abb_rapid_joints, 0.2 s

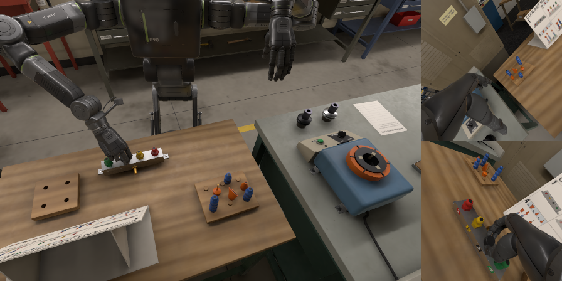R joints 95 48 -125 108 -120 25 -145, 454 -157 902, 0 0 -100, 72 69 0, 19, tips 15 29 124, 24 63 125, 6 64 125, -10 43 56, -22 42 51. L joints 103 86 -63 128 91 -93 41, 335 351 1223, 0 0 -100, -100 0 0, 96, tips 15 12 123, 21 -106 124, 4 -106 125, -13 -107 122, -28 -104 102. Torso joints 362. Base. Camera 967 97 1640, -62 9 -78, 7 100 6
T_ROB_R: MoveAbsJ [95.5,48.2,-124.8,107.6,-119.9,25.3,-145.4], vmax, fine, tool0;
T_ROB_R: g_MoveTo 19.4;
T_ROB_R: Set_thumb [15.1,29.4,123.8];
T_ROB_R: Set_index [23.6,63.3,124.7];
T_ROB_R: Set_middle [6.2,64.3,125.0];
T_ROB_R: Set_ring [-9.8,43.2,55.8];
T_ROB_R: Set_little [-21.8,41.8,50.6];
T_ROB_L: MoveAbsJ [103.0,86.1,-62.9,127.6,90.6,-93.3,41.1], vmax, fine, tool0;
T_ROB_L: g_MoveTo 96.0;
T_ROB_L: Set_thumb [15.0,12.0,123.1];
T_ROB_L: Set_index [21.1,-105.6,124.2];
T_ROB_L: Set_middle [4.0,-106.2,125.3];
T_ROB_L: Set_ring [-12.5,-106.9,121.5];
T_ROB_L: Set_little [-28.1,-104.4,102.2];
Set_torso [361.5];
Set_base [0.0,0.0,0.0];

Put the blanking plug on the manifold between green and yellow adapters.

T_ROB_R: MoveAbsJ [95.5,48.3,-124.8,107.6,-119.9,25.3,-145.4], vmax, fine, tool0;
T_ROB_R: g_MoveTo 4.4;
T_ROB_R: Set_thumb [16.1,45.5,118.8];
T_ROB_R: Set_index [21.6,54.5,121.7];
T_ROB_R: Set_middle [6.3,56.4,122.0];
T_ROB_R: Set_ring [-9.9,43.4,55.6];
T_ROB_R: Set_little [-21.5,41.8,50.6];
